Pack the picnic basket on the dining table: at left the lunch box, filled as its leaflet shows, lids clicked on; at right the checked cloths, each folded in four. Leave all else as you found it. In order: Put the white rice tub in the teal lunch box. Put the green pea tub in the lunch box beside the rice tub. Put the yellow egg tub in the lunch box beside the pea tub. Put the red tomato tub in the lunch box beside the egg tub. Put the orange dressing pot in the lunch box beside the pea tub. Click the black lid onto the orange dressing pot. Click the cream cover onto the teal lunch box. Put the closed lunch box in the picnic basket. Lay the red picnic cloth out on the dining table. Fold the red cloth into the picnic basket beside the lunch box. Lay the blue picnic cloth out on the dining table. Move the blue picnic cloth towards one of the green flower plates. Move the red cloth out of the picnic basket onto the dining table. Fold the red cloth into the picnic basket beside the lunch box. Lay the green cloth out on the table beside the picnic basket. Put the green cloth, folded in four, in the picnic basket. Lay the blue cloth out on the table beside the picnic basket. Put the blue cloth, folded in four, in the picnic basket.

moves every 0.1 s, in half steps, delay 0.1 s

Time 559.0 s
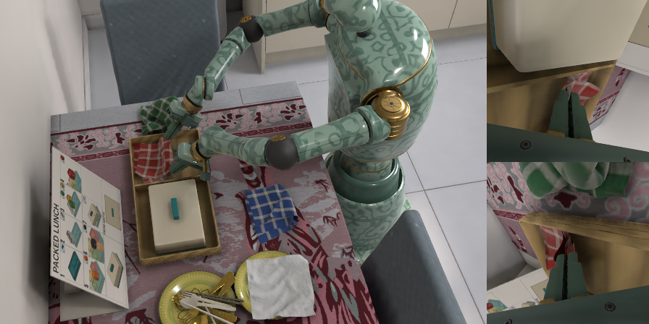C552 R435895584441572464573567514003e505845666 L441895552432574504427433486003e525817506

R530518513504500491500 L536518506502498490500
R530516513504500491500 L533514507502498490500
R530514511504500491500 L532512505502498492500
R527512510504502493500 L530508502502498492500
R523508509503500495500 L524506501
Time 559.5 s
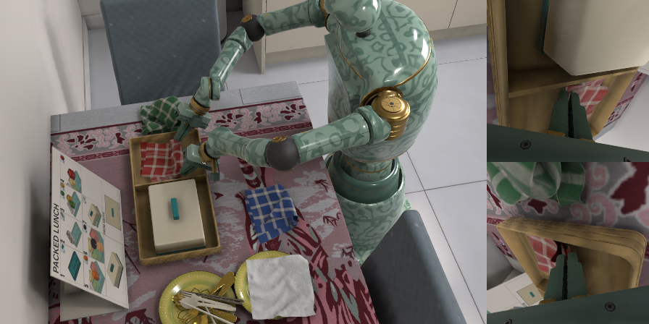C552 R443899586447577465578561515003e506846669 L450899553438578505422439485003e526816505

R517506508503500497500 L518504502501498496500
L512504501
hold
hold
hold
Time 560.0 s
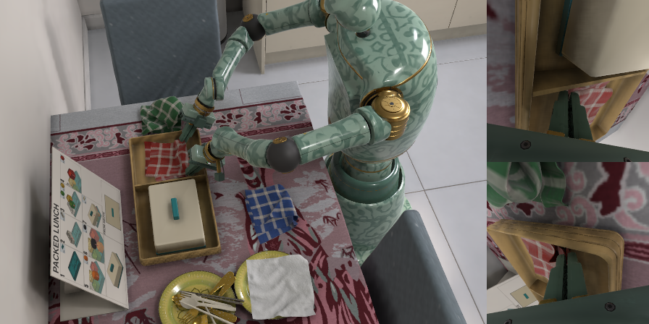C552 R446900586448578465579559516003e506846670 L452900554440579506421441485003e526816504

hold
R509500508e499492506 L508500500
R514500511502502498500 L515500505500498498500
R516500512 L519500508
R516502512502500498500 L517500508
R510500508 L512500502
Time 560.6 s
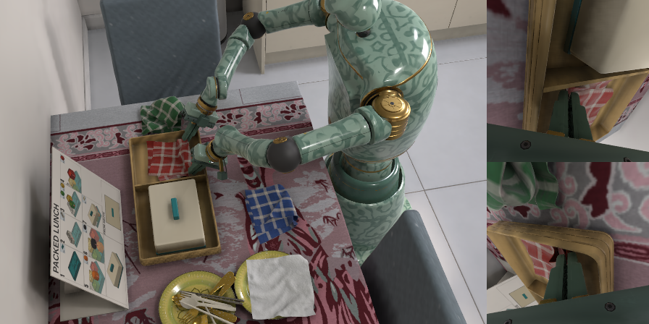C552 R449900588449578465579559516003e506846672 L455900555440580506420441484003e526816504

hold
R501500504
hold
R501498504502500498511 L502498498500498500511
R503494505 L506494501
R505486503500500500505 L507488504502498498505
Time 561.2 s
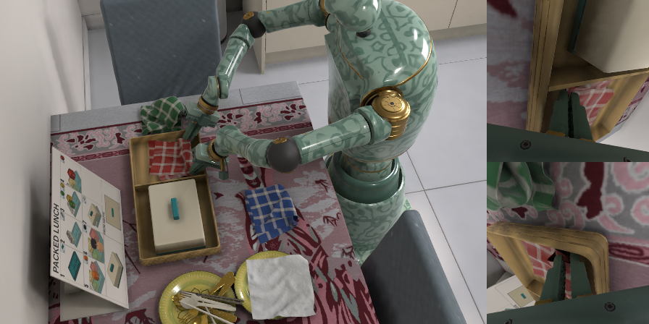C552 R449900589449579466580558516014e506845673 L456900555440580505421441484014e526815504

R508480502500500500500 L507480504
R510476502500500498500 L509474504500500498500
R510472502501500496500 L510472502501500496500
R508472502501500494504 L508472502501500496504
R504470501 L506470501501500496500
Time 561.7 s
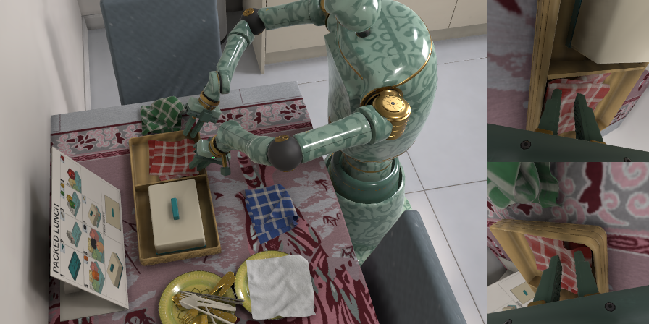C552 R451895589451580466581557516023e506842675 L458894556442581506419443483022e527811502

R502468502501500494500 L502468498501500494500
R499466506502500492500 L501466494502500492500
R495462505502500492500 L497462493501500494500
R493462505502500492500 L498462491502500492500
R493464505501500494500 L496466491502500492500e504470499
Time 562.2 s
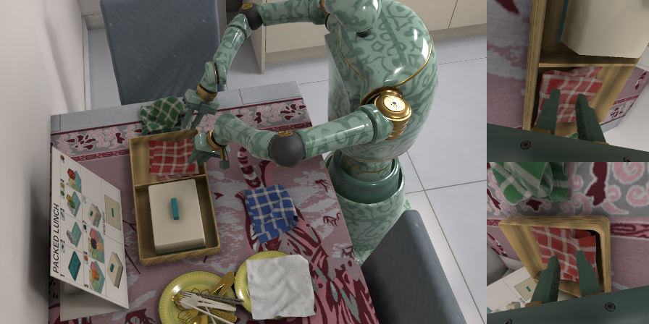C552 R451886590455583467584552517023e503836675 L458886555446584507417448483022e528804501

R497478503501500496500 L497478493
hold
hold
hold
R500504500 L500506500e499516494
